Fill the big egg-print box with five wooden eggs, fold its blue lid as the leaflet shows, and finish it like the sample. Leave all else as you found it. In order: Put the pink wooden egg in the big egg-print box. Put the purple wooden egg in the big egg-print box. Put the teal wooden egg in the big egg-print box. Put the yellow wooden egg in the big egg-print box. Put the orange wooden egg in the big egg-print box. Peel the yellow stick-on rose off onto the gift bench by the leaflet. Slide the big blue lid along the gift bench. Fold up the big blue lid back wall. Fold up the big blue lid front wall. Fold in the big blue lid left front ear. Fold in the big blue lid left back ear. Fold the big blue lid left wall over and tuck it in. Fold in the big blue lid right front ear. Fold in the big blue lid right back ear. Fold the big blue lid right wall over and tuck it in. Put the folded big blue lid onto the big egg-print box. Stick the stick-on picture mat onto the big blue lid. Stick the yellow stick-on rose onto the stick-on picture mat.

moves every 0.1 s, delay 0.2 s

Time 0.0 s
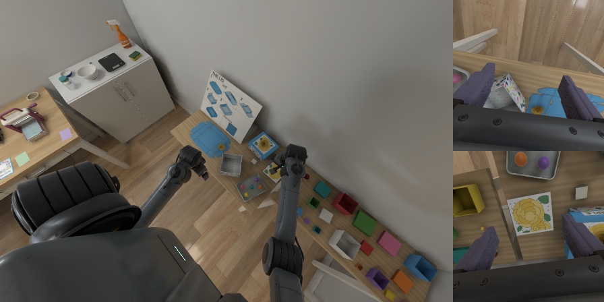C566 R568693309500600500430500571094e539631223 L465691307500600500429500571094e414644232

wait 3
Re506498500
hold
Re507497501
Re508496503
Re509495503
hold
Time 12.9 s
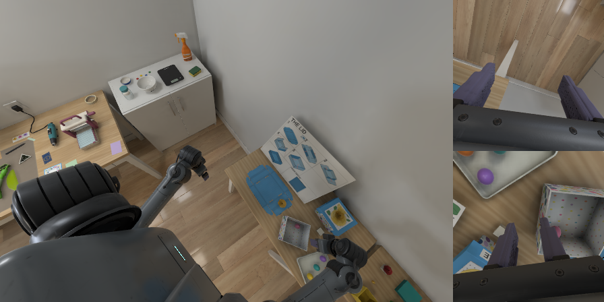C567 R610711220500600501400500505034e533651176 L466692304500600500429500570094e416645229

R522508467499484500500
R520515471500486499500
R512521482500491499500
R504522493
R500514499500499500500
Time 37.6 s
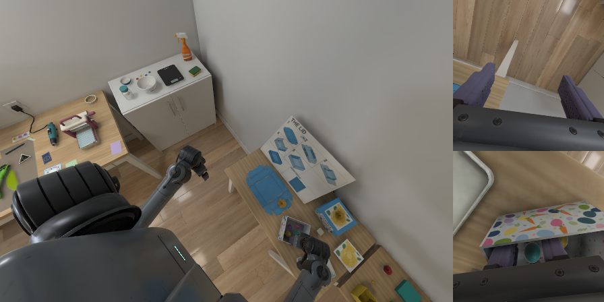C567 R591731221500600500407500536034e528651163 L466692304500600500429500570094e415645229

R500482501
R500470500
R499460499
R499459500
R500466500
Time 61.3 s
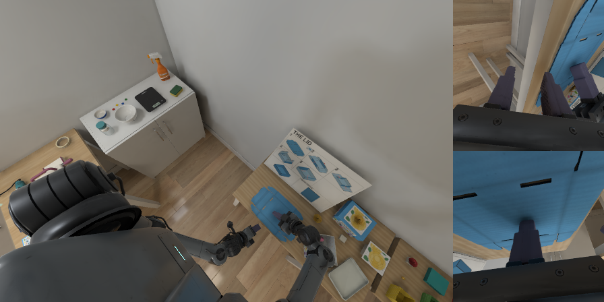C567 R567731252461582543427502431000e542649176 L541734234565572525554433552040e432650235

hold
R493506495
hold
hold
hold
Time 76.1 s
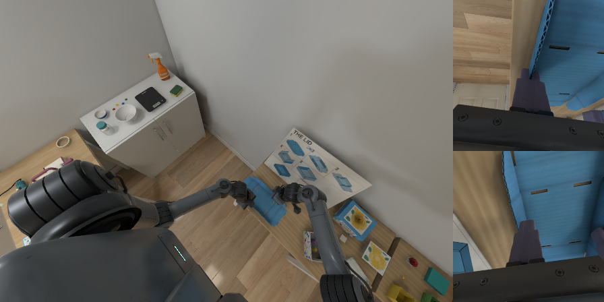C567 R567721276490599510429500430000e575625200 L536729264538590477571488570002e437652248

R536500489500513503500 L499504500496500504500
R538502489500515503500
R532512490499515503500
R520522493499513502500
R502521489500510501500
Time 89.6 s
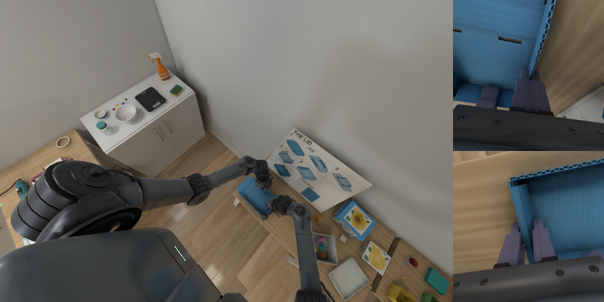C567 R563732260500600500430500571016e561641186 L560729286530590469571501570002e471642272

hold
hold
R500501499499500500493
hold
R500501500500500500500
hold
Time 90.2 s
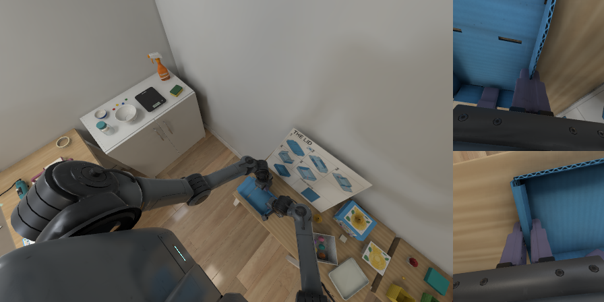C567 R564732260500600500430500571013e561641185 L560729286530590469571501570002e471643272

hold
hold
R500500500
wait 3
R500500500500500500510
R500500500500500500504
hold
R500498500
R500497499500500500491
R500498499499500500476
hold
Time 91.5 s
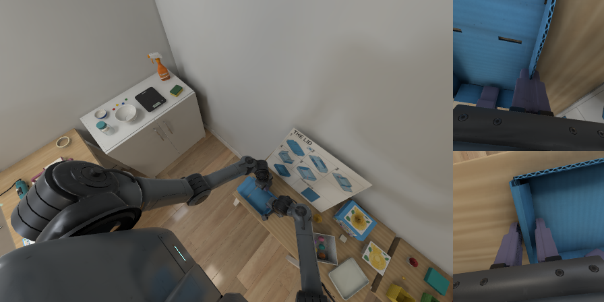C567 R563732260500600500430500571023e561641185 L560729286530590469571500570002e471642272

hold
hold
hold
R500500499500500500500
hold
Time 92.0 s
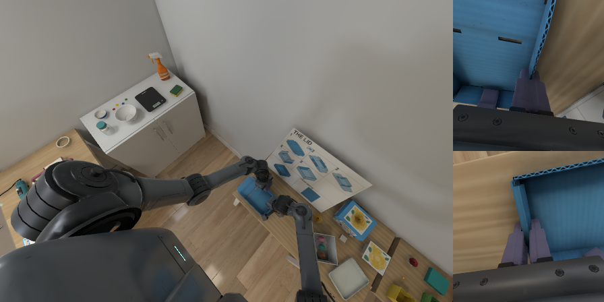C567 R563731260500600500430500571011e561641186 L560729286530590469571501570002e471642272

hold
R500502499500500500504
R500504499
R500506499
R500507499
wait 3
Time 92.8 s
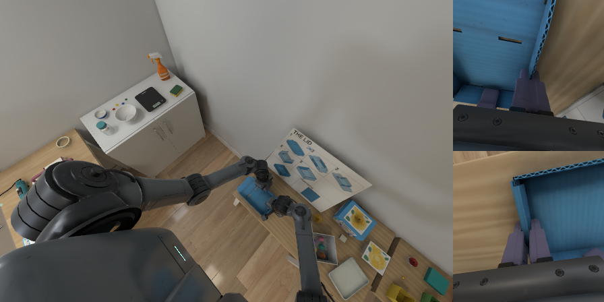C567 R563731260501600500430500571011e561641185 L560730286530590469571500570002e471642272

R500504499500500501510
R500500499
hold
R500498500 L499501500501500500500
R500498500
R500496500499500500492
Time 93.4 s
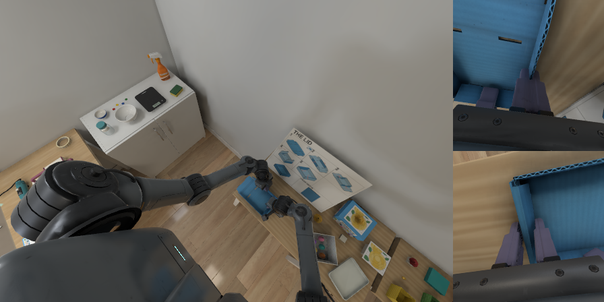C567 R563731260500600500430499571021e561641185 L560729286530590469571501570002e471643272

hold
R501499500500500499500
hold
R500500499500500500493
R500500499500500500493
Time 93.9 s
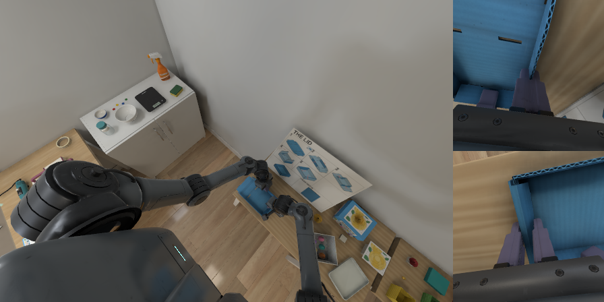C567 R563730260500600500430500571014e561641185 L560729286530590469571500571002e471643271

R500500500500500500495
hold
R500500500
hold
R500502500500500500508
R500504500
R500507500
R500510500
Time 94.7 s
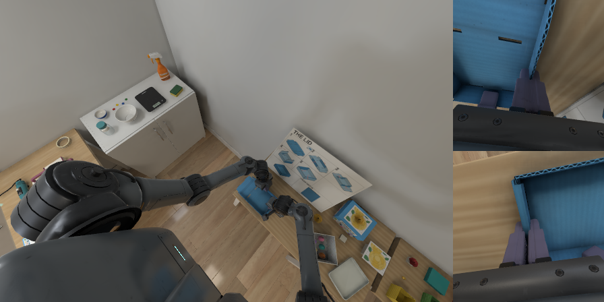C567 R563730260500600500430500571008e561641185 L559729286530590469571500570002e471643271

R499509499500500500506
R499508499
hold
hold
hold
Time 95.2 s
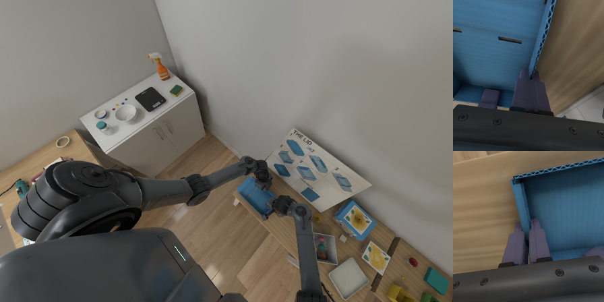C567 R564731260500600500430500571010e561641185 L559730286530590469571500570002e470643272

hold
hold
L499500500500500500500
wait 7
R499507499500500500490 L499500500500500500514
R499503499
R500500499 L499498500500500500508
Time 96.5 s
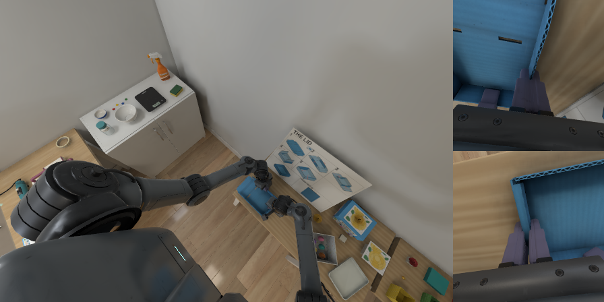C567 R564731260500600500429500571010e561641185 L559729286530590469571500571002e470643271

R500499499 L500489502500500501500
L500480505501499502500
L495482517503495505491
R499500500 L488490525505491509500
L492495520504493506500e497499512
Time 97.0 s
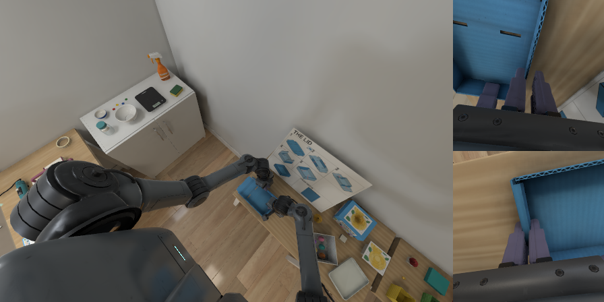C567 R564731260501600500430500572009e561641185 L558723289527592472568502573005e469644270

Le498496518
L500501501e499495521
L500500501e500494522
Le500494521
Le501493521
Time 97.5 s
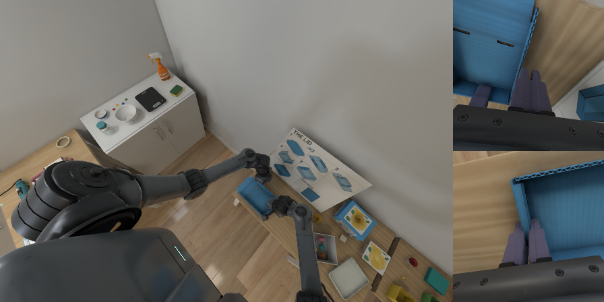C567 R564731260500600500429500571009e561641185 L556722294524594477564502577004e468643277

Le502492521
Le502491520
Le503490519
L497500504500499502495e503490517
L491499517503494506500e502493513
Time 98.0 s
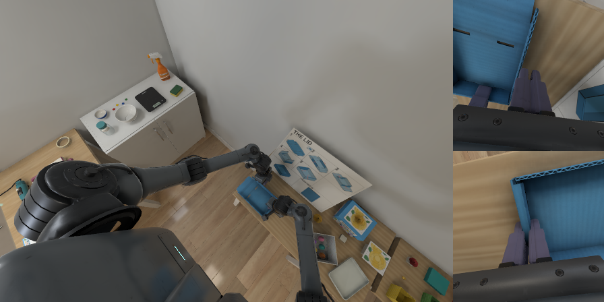C567 R564731260500600500430500571009e561641185 L556722294524594477564502577004e468639288

L486502527505490510500
L485511526505488510500
L488518516503488508500
L485520499501491505500
L484517486500492502500
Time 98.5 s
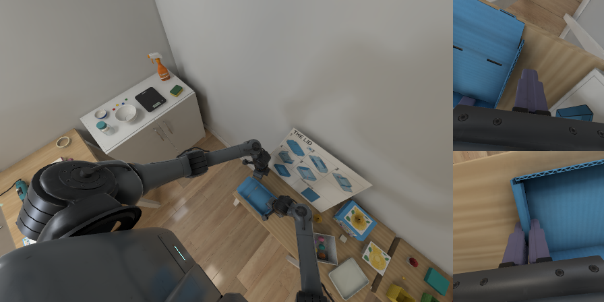C567 R564731260500600500430500571009e561641185 L550725305514598486550505586000e469635294

L482510478499489501500
L487502474498485502500
L495500473498483502500
L505500473498483502500
L514500477498483502500
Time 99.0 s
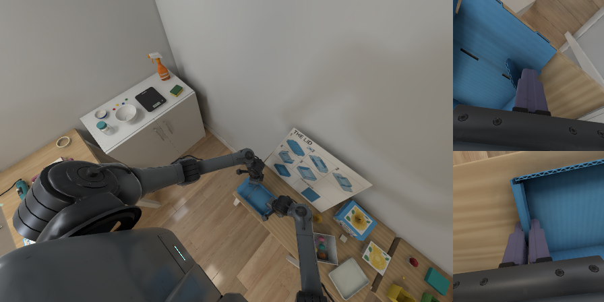C567 R563731260500600500429500570009e561641185 L543730294512598487526509596000e460642286

L520500483497483502500
L520500489497483502500
L515497494498486502500
L501489496499493501500
L487482497500497500500
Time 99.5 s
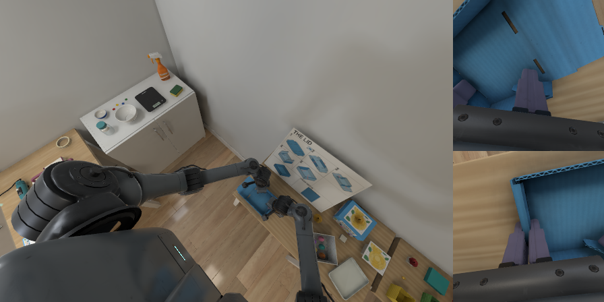C567 R564731260500600500430500571009e561641185 L551730286512598487497514599000e465643280

L471481493500495501500
L461484489499491501500
L456491485498488502500
L453498484498485502500
L454500483498485502500
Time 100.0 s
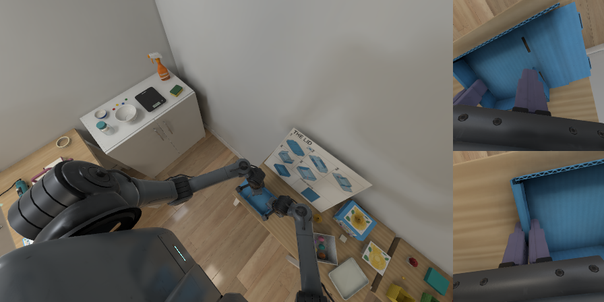C567 R563731260500600500429500571009e561641185 L536721281513598487480515597000e449650268

L458505484498486503500
L472519488499488502500
L488528497499491501500
L506520511499494501500
L522508519499494501500
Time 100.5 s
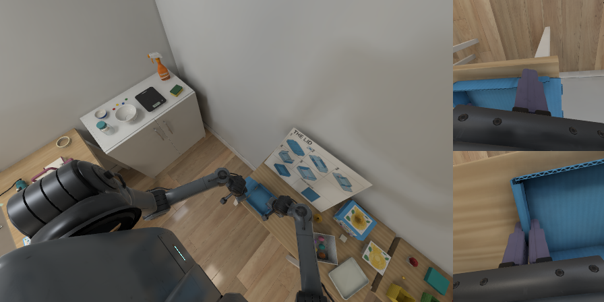C567 R563731260500600500430500571009e561641185 L518728274512598487457517589000e431652261

L531502515499492501500
L532500506499490501500
L531500493499488501500
L527500483499487501500
L517500478499488502500
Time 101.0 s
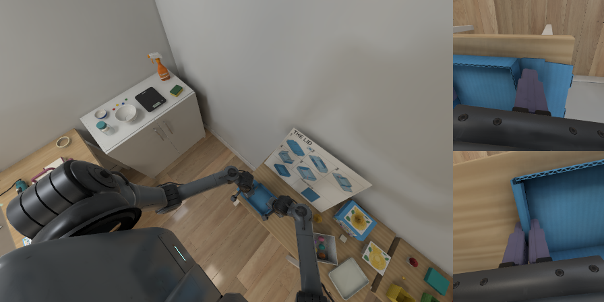C567 R564731260500600500430500571009e561641185 L531731280512598487444518581000e443651265

L509497481499490501500
L504490495499494500500
L501483511499498499500
L497480524497500497500
L492483531494501495500
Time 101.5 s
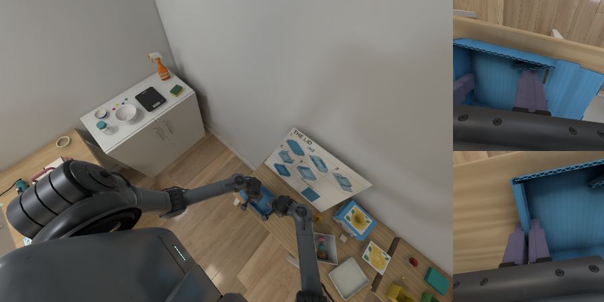C567 R563731260500600500429500571009e561641185 L538726274513598487431518570000e448651260

L485491535492500492500e507499496
L482497534491500491500e508499503
L484499529492500492500
L490500519494500494500
L496500509497500497500
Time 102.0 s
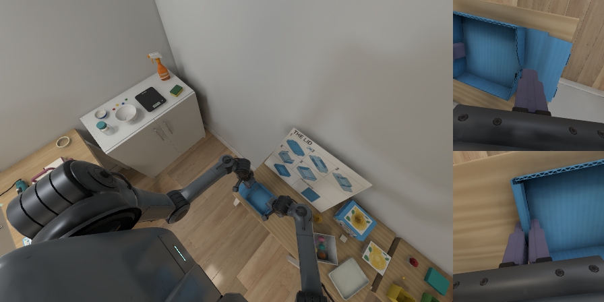C567 R563731260500600500429500571009e561641185 L531722290525593475434536566000e451651258

hold
hold
R500492500 L494504506496500497500
R500484500 L488508512492500493500
R500481501 L484511515490500490500
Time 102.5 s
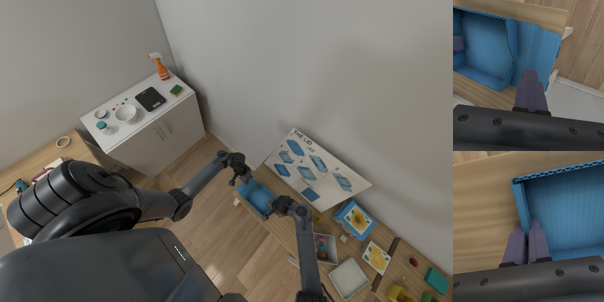C567 R563731260500600500430500571009e561641185 L530722294529591470436542565000e453650259

R500482499 L485512514489500489500
R500489499 L492516508491500491500
R500497500 L500518500494500494500
L506512493497500497500
R500501500 L509502491
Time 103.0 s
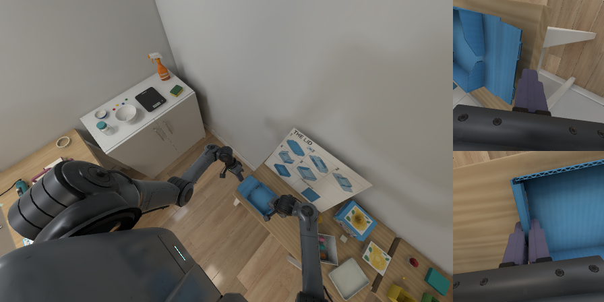C567 R564722260500600500429500571009e560641184 L523729300544578455445563555000e454649271

R500508500 L508498493
R500516500 L504497495
R499519500 L502497497
R499517501 L503496497
R500510501500500500500 L506490495
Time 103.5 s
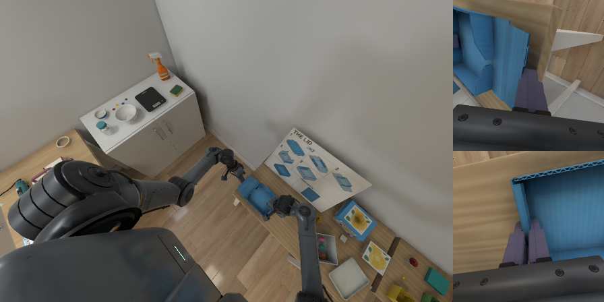C567 R564727259500600500430500571009e560641184 L526730297545576454446564554000e455648271

L508485492
L511483489502500502500
L512483487504500504510
L515485485506500506509
L516489484508500508528
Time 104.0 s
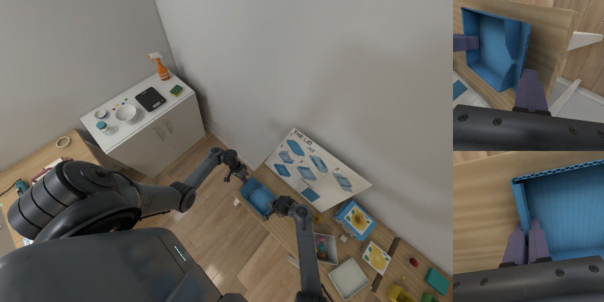C567 R564731259500600500430500571009e560641185 L531722292543579457444561556000e457649264

L517493483509500509500
R499500500 L516498484510500510539
L514504487510500510500
L510510489509500509514
L507514492507501507500
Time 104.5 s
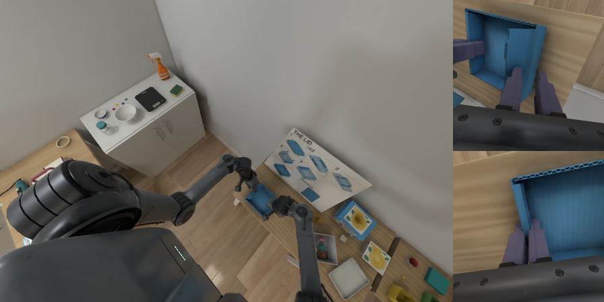C567 R564731259500600500430500571009e560641185 L538719285529591470436542564030e456649256

L504517495506501505496
L502516497506500505500
L500515499507500507500
L500511500510500510500
L499506500511500511500
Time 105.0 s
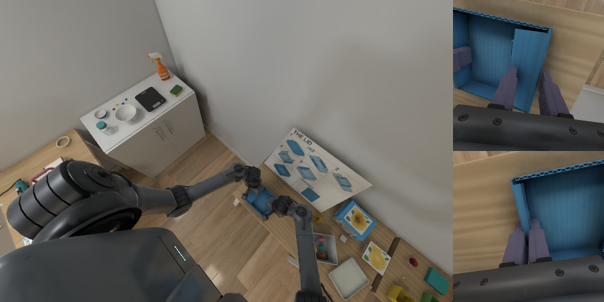C567 R564731260500600500430500571009e560641185 L541727282517597483432524569034e453650262

L499507500510500510500
L498510500507500508492
L497509501504500504500
L497508503502500502482
L496505504
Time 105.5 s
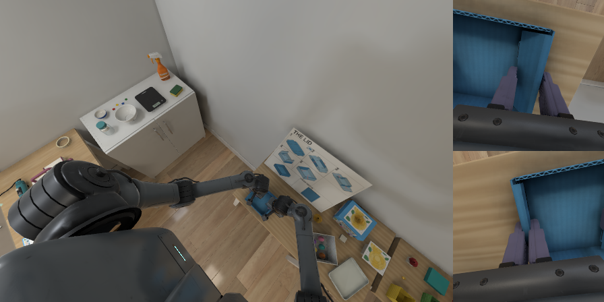C567 R563731260500600500430500571009e560641185 L541731282501600499430502571034e457648269

L497505502499500500490
L496505502500500500490
L497505502500500500490
L497505502500500501491
L498505501500500501492
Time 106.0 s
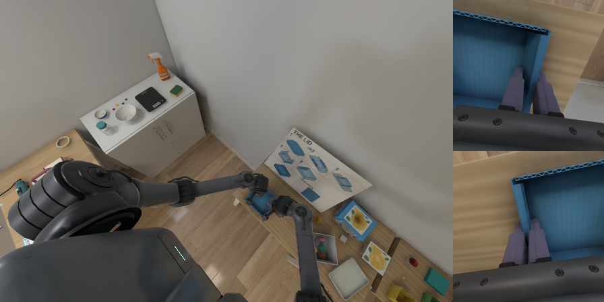C567 R563731260500600500430500571009e560641185 L540731283501600499430501571018e457648269

L499505500500500501492
L499505500
L499505499500500500504
L500505499
hold
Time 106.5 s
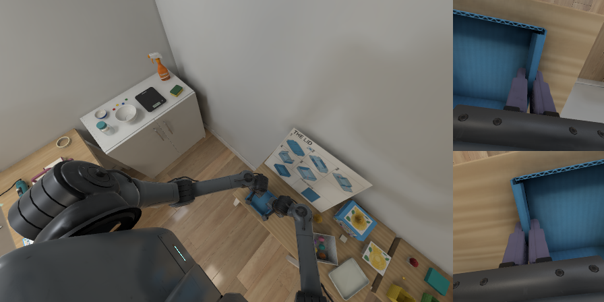C567 R564731260500600500430500571009e560641185 L540731284500600499430501571011e457648269

hold
hold
L499505500500500500497
L499501500
L499498500499500500491
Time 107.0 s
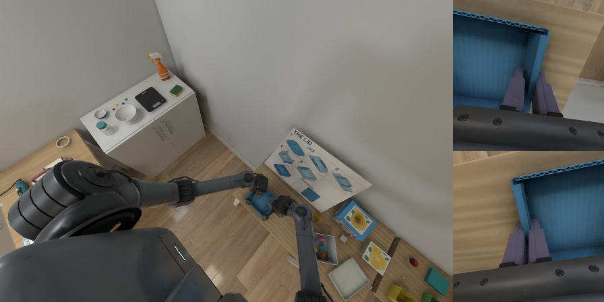C567 R563731260500600500430500571009e560641185 L540731283500600500430500571017e456648270

L499498500499500500491
L500498500500500500494
L501499500500500500495
L501499499500500500495
hold
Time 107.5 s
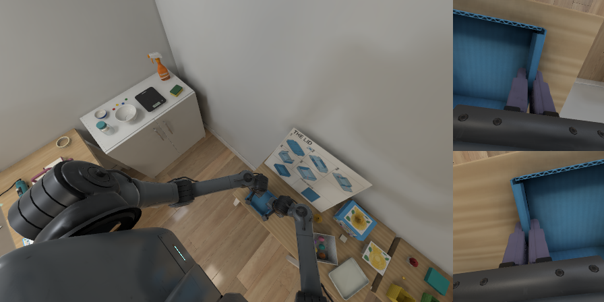C567 R563731259500600500429500571009e560641185 L540731283500600499429501571010e456648269

L500500500
L500500500
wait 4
L500499500
L499499501
L498499502
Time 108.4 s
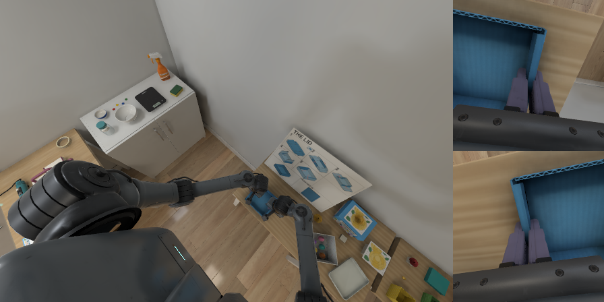C567 R563731260500600500429500571009e560641185 L540731283500600500429500571010e456648269

hold
L499500501
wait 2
L500500500500501500510
L501501499
L501501498
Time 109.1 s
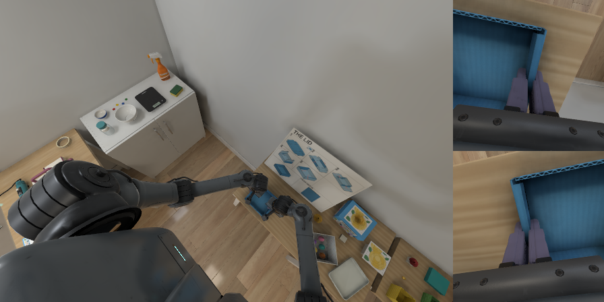C567 R563731260500600501429499571009e560641185 L539730284500600500429500571010e456648269

L501500499500500500500
L500499501
L499498501500500500492
hold
hold
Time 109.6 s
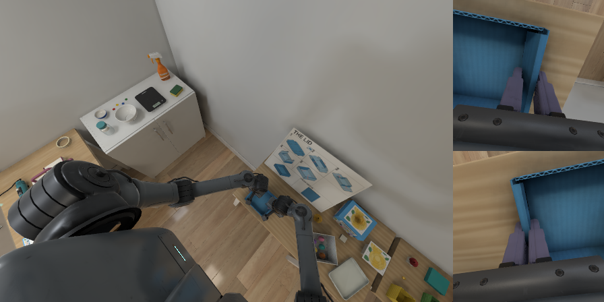C567 R563731260500600500430500571009e560641185 L540730283500600500430501571021e456648269

hold
L500500500500500500485
hold
hold
hold
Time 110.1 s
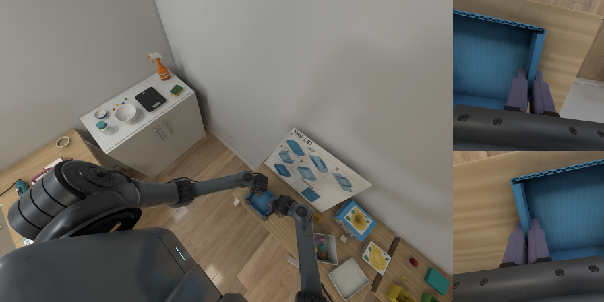C567 R564731259500600500430500571009e560641185 L540730284500600499429501571009e456648269

hold
L500500500500500500508
L501502500
L501505499
L500507499
L500510499
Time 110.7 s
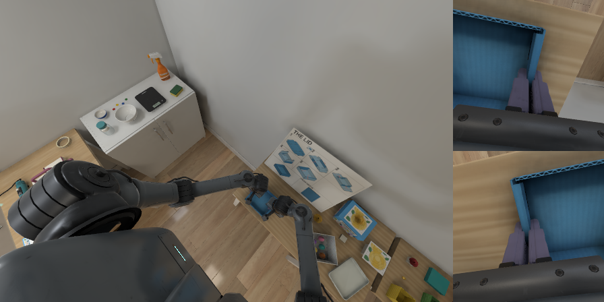C567 R564731259500600500430500571009e560641185 L540730284500600500430500571008e456648269

L500510499499500500506
hold
hold
hold
hold
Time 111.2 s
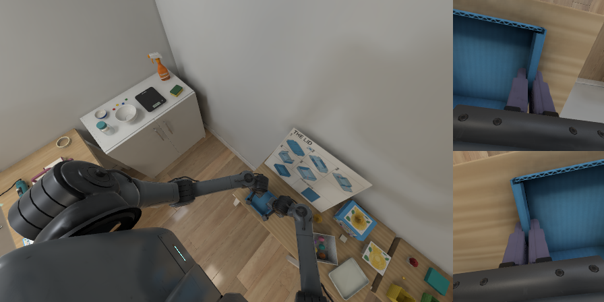C567 R564731259500600500430500571009e560641185 L540731284500600500429500571010e457648270

hold
R499499500500500500515 L499504499500500500490
R499497500500500500517 L499501499
R499487500
R500477500502499501520 L500501499
R503474499508494504500 L500501500500500500500
R506479493514489506506
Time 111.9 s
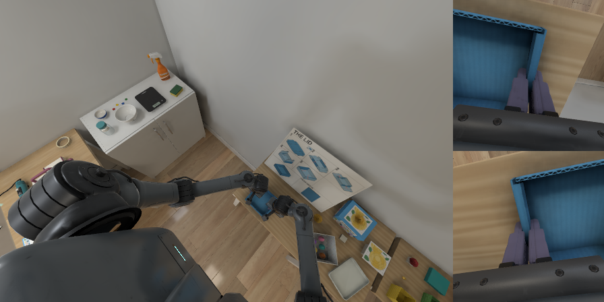C567 R564729259501600499430501571010e560641185 L540731283500600500430500571010e456648269

R507486491518485508500
R506492491521483508503
R507493492522482508500
R506493491522483506503 L500499501
R505494491524485502500 L504492505
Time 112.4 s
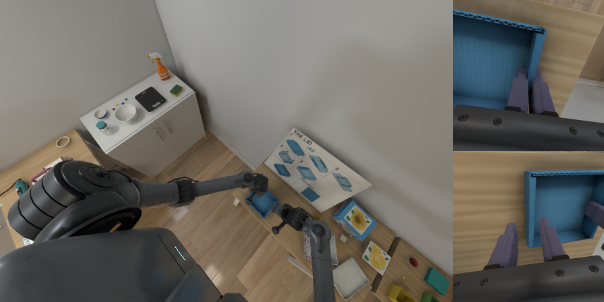C567 R566719257488596525418476551034e566640165 L540731283500600500430501571009e456648269

R503495491525486498500 L508483509
R502495492525489494500 L511477511
R502494494525492490505 L512476511
R500496493525493487500 L512476511
R498496493524495485500 L512476512
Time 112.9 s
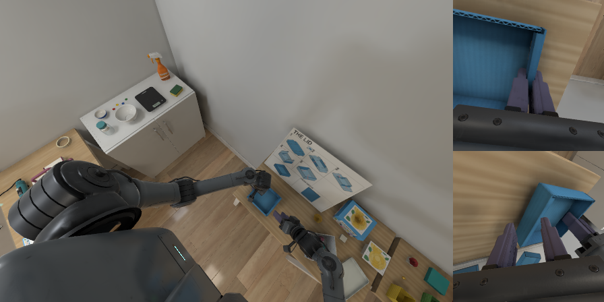C567 R568715252475577558408462511037e566635144 L543725287500600500430501571009e458648269

R497496494522497483500 L511477512
R497496495519499480505 L509480510
R495497496516501477500 L506488506
R494497497513503475500
R493498498511505474500
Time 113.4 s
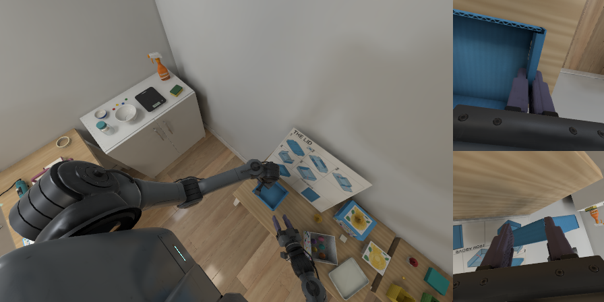C567 R567713248489552584401492492047e557634129 L549712293500600499430501571009e464646269

R493498499509507474504
R493497499508507473500
R494497499506507473500
R494498500503507473500
R495499502499508473504
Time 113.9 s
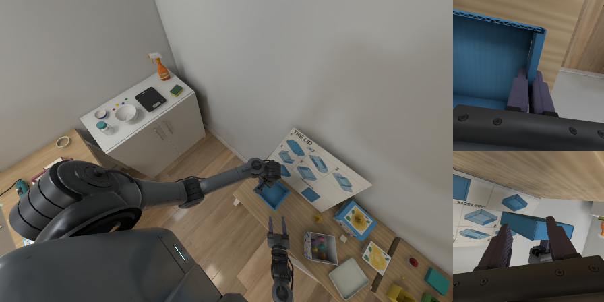C567 R564711247518533593409541503051e541638126 L550711293500600500430500571009e465646269

R496499503496509473500
R496499503493510474500
R496500504492510475500
R497500504492510475503
R497499504492511475500
